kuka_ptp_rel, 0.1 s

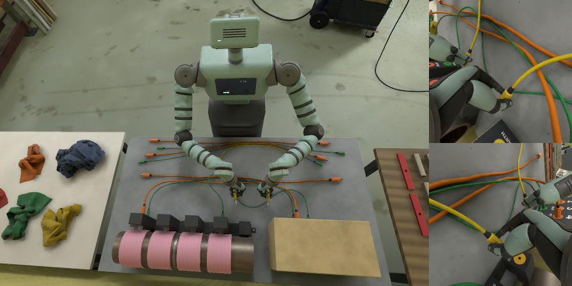R joints 52 15 -40 82 67 -88 -24, 538 2 905, 44 -23 -87, -1 97 -26, 6, tips 13 25 104, 13 49 105, 6 38 54. L joints 44 35 -35 95 76 -93 -29, 536 159 906, 44 35 -83, -2 93 38, 4, tips 14 -28 105, 13 -52 105, 5 -37 55. Torso joints 294. Base. Camera 824 24 2059, -44 -11 -89, -6 99 -9

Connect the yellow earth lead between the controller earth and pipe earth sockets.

R: PTP_REL {A1 0.16, A2 -0.14, A3 0.01, A4 -0.50, A5 0.01, A6 0.20, A7 -0.27}
R: GRIP(0.0)
L: PTP_REL {A1 0.08, A2 -0.09, A3 0.03, A4 -0.42, A5 0.03, A6 0.16, A7 -0.32}
L: GRIP(0.5)
SET_base({forward 12.2, left 9.5, turn_left -0.01})
